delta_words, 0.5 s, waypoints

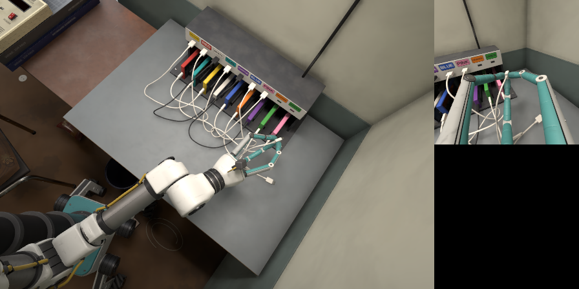R 219 697 238, 80 21 56, 34 60 -72, 6, tips 0 -9 199, 9 5 199, -6 6 198. Base. Camera 841, 8 95 31, 100 -8 0

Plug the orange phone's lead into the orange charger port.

R left 7 up 4 away 16 tipaway 13 ccw 5 tipleft 4 close 6t500504499i492496497m503497499 B500500500
